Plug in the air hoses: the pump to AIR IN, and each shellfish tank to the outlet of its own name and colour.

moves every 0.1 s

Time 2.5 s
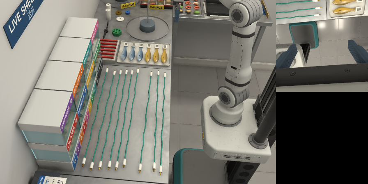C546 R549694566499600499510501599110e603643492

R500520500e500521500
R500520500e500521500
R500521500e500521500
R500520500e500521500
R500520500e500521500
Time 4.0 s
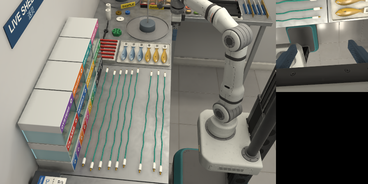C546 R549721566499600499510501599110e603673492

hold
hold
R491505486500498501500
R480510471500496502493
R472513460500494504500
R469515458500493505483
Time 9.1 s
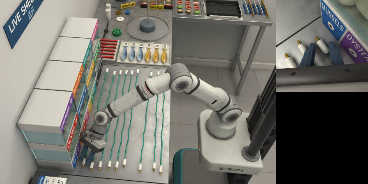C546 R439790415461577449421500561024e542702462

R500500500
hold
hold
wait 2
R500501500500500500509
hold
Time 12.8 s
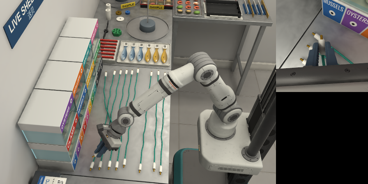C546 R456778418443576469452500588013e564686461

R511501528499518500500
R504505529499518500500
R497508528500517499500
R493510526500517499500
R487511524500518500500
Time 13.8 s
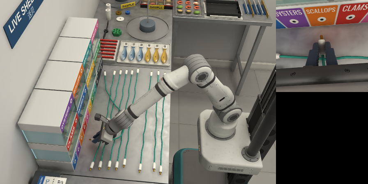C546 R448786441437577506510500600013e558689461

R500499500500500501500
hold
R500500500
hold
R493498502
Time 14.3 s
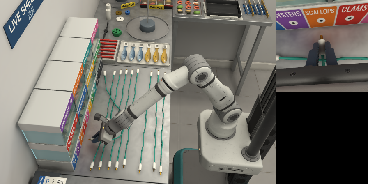C546 R447786442436576506510500600013e558689461

R484497503
R482498504
R485498503
R488498502
R489499501
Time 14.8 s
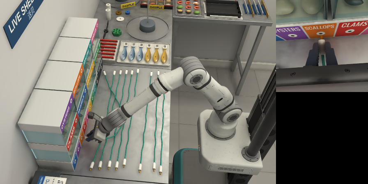C546 R440785443436577506510500600013e554693461

R489499501500500501500
R489500502
R489500502500500502500
hold
hold
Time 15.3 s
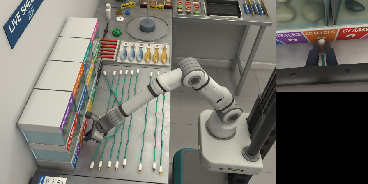C546 R438785443436577506509500600013e552694461

R487500502500501503500
R482501503
R480501503501500504500
R479501503
R482501503500500504500
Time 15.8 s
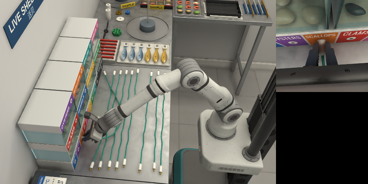C546 R436785443436576507510500600013e550695461

R484501503
R491500502500500502500
R499500501500500500500
R501500501
hold
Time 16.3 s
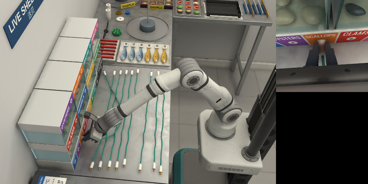C546 R436785443436576506509500600013e551694461

hold
R499500501
R498500501500501500511
hold
R499500501
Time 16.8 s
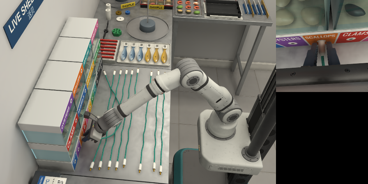C546 R436785443436577506510500599023e551695461

hold
hold
hold
hold
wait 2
R504490500
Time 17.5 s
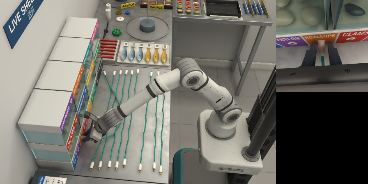C546 R436784443436577507510500599024e551695461

R510481501
R519477507500502500500
R527481517500505500500
R531486530500509500500
R531491542501511500500
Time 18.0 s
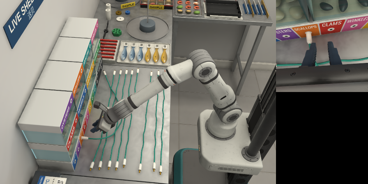C546 R449775453436576513520500598024e563686465

R527496549501512499500
R523499552501513499500
R519500554501513500500
R515501555500513500500
R511501556500513499500
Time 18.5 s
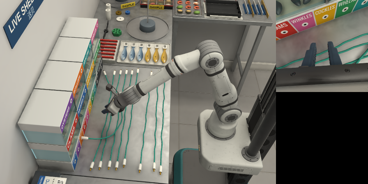C546 R459774482442576527542499591024e571681473

R508502557501513499500
R506502557501513499500
R504502557501512499500
R501501556501512500500
R500501556500512500500
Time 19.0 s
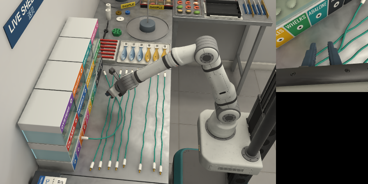C546 R462775512450577541561498579024e569681481

R498501557500512500500
R496502557500511500500
R494502555500511500500
R493501555500511500500
R491502555500510501500
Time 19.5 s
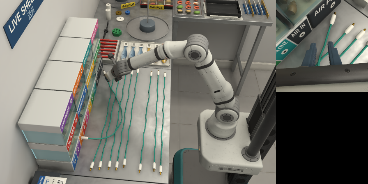C546 R459776542460577549576499565024e562686491

R489504553500509501500
R488509546500508501500
R489512535501506501500
R493508519
R498502506
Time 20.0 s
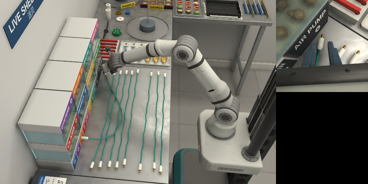C546 R454781561464577553583499556024e553695500

R500499500500500501500
hold
R500501500
R497505501
R494512503
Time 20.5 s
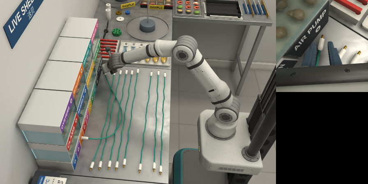C546 R453782561464577553583500556024e552695501

R494517504
R496517503
R498514502
R499512501
R500508500
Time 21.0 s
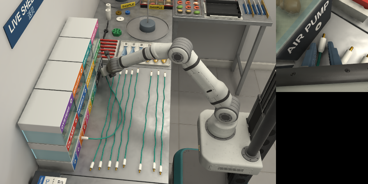C546 R451790563464577553583500556024e548699503

R500504499
hold
R500500500
R500500500500500500476
hold
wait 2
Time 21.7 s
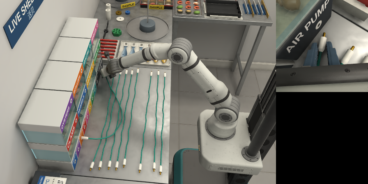C546 R451791562464577553583500556015e547700503

hold
hold
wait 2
R503498499500502500500
R506497496500504500500
R509497493500506500500
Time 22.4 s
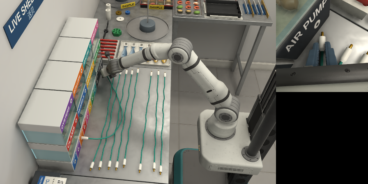C546 R452790562465577554584500554013e548699502

R510499492500507500500
R509501493500506500500
R506502495500504500511
hold
hold
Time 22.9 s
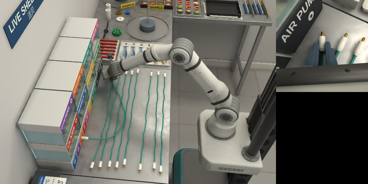C546 R456791559470576557589500546014e548698500

hold
hold
hold
hold
hold
R499500502499502499500
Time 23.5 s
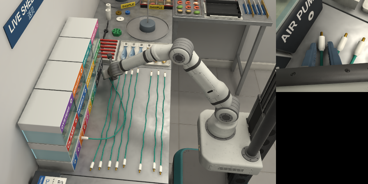C546 R456791559470577557589500546024e548698500

R498501504497504498500
R498501506496504498500
R498500505496504499500
R499500503
hold
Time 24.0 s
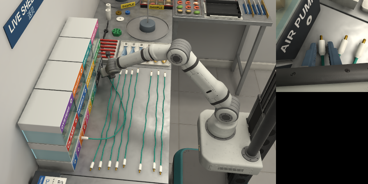C546 R455791561476580554591500541024e546701502

hold
R501499500500500500476
R500500500
R500500500
hold
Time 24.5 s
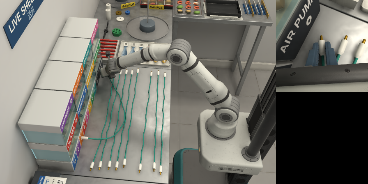C546 R455791561476580554591500541013e546701502

hold
hold
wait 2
R509490500
R519480499
R530471496
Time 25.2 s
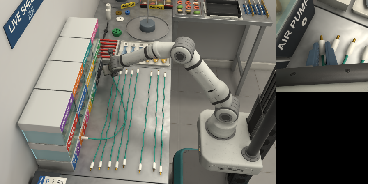C546 R460786560475580554591501541012e550697501

R537469493500499499500
R540468487500498499500
R539469482500496500500
R535470475500494500500
R532471470500493499500
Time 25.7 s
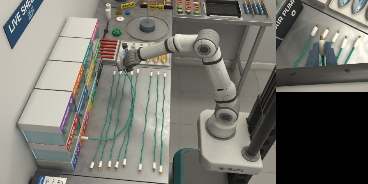C546 R481769551471580553588500547012e572681493

R527471464500492499500
R522472460500490500500
R516472457500488500500
R511472455500488500500
R506473454501487500500
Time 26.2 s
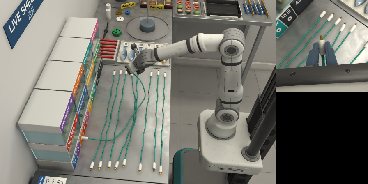C546 R490754528461579547577500564012e595673483

R500473453501485501500
R495473452500484501500
R490473453500484500500
R485473454500484500500
R480472456500483501500
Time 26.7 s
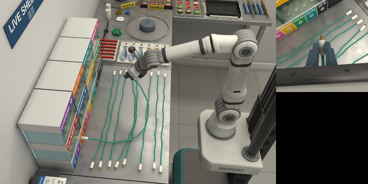C546 R486740503448579534554500584012e605672479

R476471459500483501500
R471471462500483501500
R466471466500482501500
R463471472500483502500
R459471480500484502500
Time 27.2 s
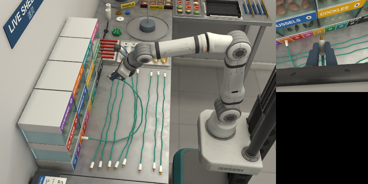C546 R468724485438577516525500597012e598672478

R457472486500485501500
R459478494500489501500
R465486500500493501500
R479493502500496501500
hold
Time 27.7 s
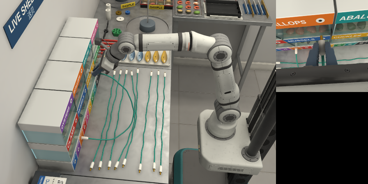C546 R451715483436577506510500600012e581677478

R501498500
hold
hold
hold
hold
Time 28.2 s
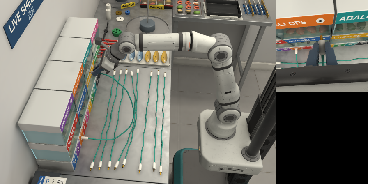C546 R452715483436576506510500600012e581676478

R499500500
R491498501
R483496502
R482497502
R486498502
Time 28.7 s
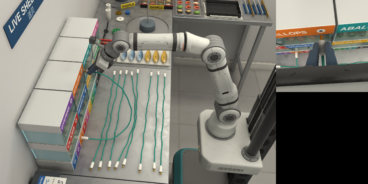C546 R445714483436577506510500600012e576679478

R490498502500500501500
R490500501
R489500501500500501500
R489500501
R490500501501500502500
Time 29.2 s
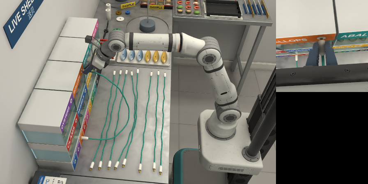C546 R442714484436577506510500600012e570681479

hold
hold
R487500501500500503500
R483500502500500504500
R480501502500500505500
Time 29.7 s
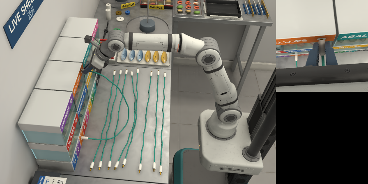C546 R441713484436577506510500600013e569682479

R479501502
R481502502
R485502502
R493502501500500503500
R501501500500500501500
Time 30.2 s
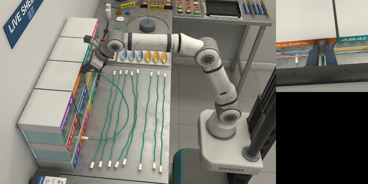C546 R440713484435576506510500600013e569682479

R503501500500500500500
hold
R503501500
hold
hold
R501501500
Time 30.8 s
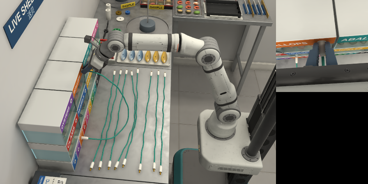C546 R440713484434575506510500600013e570681479

R499500500500500498511
hold
hold
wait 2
R501500500
hold
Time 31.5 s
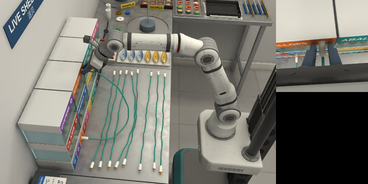C546 R440713484436576506510500600024e569682479

hold
hold
R504490500
R509481498500499500500
R517477492500495500500
R522481485500490500500
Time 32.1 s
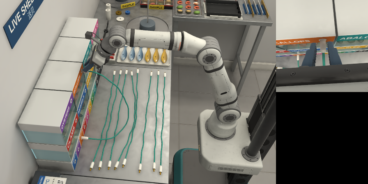C546 R443707482435576504507500600024e572680479

R523492477500486500500
R520505470500483500500
R516517466500481500500
R513524465499481500500
R509529464499481500500
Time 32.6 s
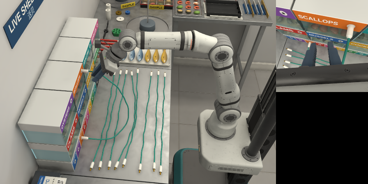C546 R453711467437576484476500597024e582676478

R506533462500481500500
R504538462500481499500
R503540463499481499500
R501542464499481500500
R499543465500481500500
